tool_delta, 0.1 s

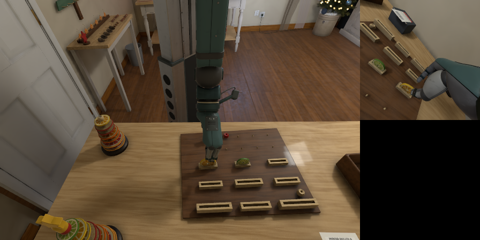R 59 475 315, -8 100 0, 2 0 -100, 12, tips 15 27 125, 15 66 125, 6 44 74. Base. Camera 564, -5 71 70, 100 7 0

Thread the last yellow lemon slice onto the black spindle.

R500500504500500500501t500500500i500500500m500500500 B500500500
